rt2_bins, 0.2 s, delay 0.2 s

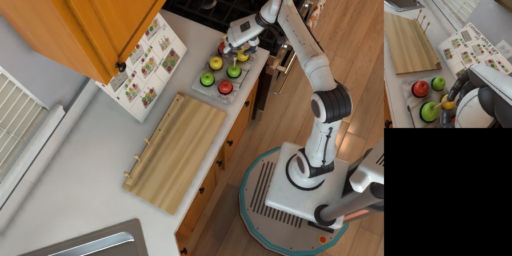R 468 -314 156, 2 1 -100, 87 49 2, 10, tips 24 43 155, 26 87 153, 9 62 105, -14 58 93, -31 56 84. Base. Camera 274 475 1460, 19 -30 -93, -93 -35 -8

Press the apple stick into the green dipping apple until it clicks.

0 128 128 127 128 128 128 230 128 128 128 128 130 129 128 128 128 128 128 128 128 128 128 128 128 128
